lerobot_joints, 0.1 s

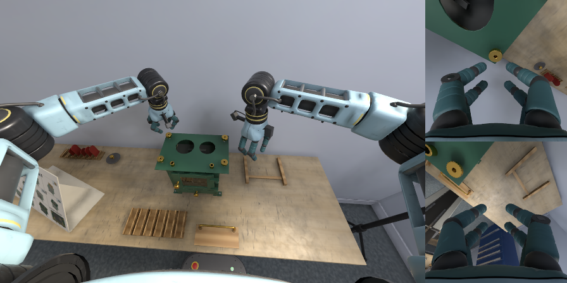R joints 94 31 -94 96 -85 98 -73, 452 -118 360, -11 -14 -98, 76 -65 1, 30, tips 19 -23 131, 19 23 131, -19 23 131, -19 -23 131. L joints 89 42 -92 87 -106 84 169, 579 233 335, 21 14 -97, -54 84 0, 31, tips 19 24 131, 19 -23 131, -19 -23 131, -19 23 131. Torso joints 846. Base. Camera 132 5 782, 64 4 -77, 6 -100 0
{"right_j1.pos": 94.0, "right_j2.pos": 30.6, "right_j3.pos": -94.1, "right_j4.pos": 96.4, "right_j5.pos": -84.8, "right_j6.pos": 97.6, "right_j7.pos": -73.3, "right_grip.pos": 27, "right_thumb_x.pos": 18.7, "right_thumb_y.pos": -23.1, "right_thumb_z.pos": 130.7, "right_index_x.pos": 18.6, "right_index_y.pos": 23.4, "right_index_z.pos": 131.2, "right_middle_x.pos": -18.6, "right_middle_y.pos": 23.1, "right_middle_z.pos": 131.2, "right_ring_x.pos": -18.6, "right_ring_y.pos": -23.5, "right_ring_z.pos": 131.3, "left_j1.pos": 88.5, "left_j2.pos": 41.6, "left_j3.pos": -92.2, "left_j4.pos": 86.7, "left_j5.pos": -105.7, "left_j6.pos": 83.8, "left_j7.pos": 169.1, "left_grip.pos": 28, "left_thumb_x.pos": 18.7, "left_thumb_y.pos": 23.6, "left_thumb_z.pos": 131.0, "left_index_x.pos": 18.6, "left_index_y.pos": -23.4, "left_index_z.pos": 130.6, "left_middle_x.pos": -18.6, "left_middle_y.pos": -23.3, "left_middle_z.pos": 130.9, "left_ring_x.pos": -18.6, "left_ring_y.pos": 22.9, "left_ring_z.pos": 130.7, "t1.pos": 846.4, "forward.pos": 0.0, "left.pos": 0.0, "turn_left.pos": 0.0}

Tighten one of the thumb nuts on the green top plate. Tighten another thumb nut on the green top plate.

{"right_j1.pos": 94.0, "right_j2.pos": 25.5, "right_j3.pos": -94.7, "right_j4.pos": 95.5, "right_j5.pos": -87.5, "right_j6.pos": 98.2, "right_j7.pos": -89.7, "right_grip.pos": 28, "right_thumb_x.pos": 18.3, "right_thumb_y.pos": -23.5, "right_thumb_z.pos": 130.9, "right_index_x.pos": 18.6, "right_index_y.pos": 23.8, "right_index_z.pos": 131.3, "right_middle_x.pos": -18.6, "right_middle_y.pos": 23.5, "right_middle_z.pos": 131.2, "right_ring_x.pos": -18.6, "right_ring_y.pos": -23.8, "right_ring_z.pos": 131.3, "left_j1.pos": 88.5, "left_j2.pos": 41.6, "left_j3.pos": -92.2, "left_j4.pos": 86.8, "left_j5.pos": -105.7, "left_j6.pos": 83.7, "left_j7.pos": 169.1, "left_grip.pos": 28, "left_thumb_x.pos": 18.8, "left_thumb_y.pos": 23.6, "left_thumb_z.pos": 131.0, "left_index_x.pos": 18.6, "left_index_y.pos": -23.4, "left_index_z.pos": 130.6, "left_middle_x.pos": -18.6, "left_middle_y.pos": -22.8, "left_middle_z.pos": 130.8, "left_ring_x.pos": -18.6, "left_ring_y.pos": 22.4, "left_ring_z.pos": 130.7, "t1.pos": 846.4, "forward.pos": 0.0, "left.pos": 0.0, "turn_left.pos": 0.0}
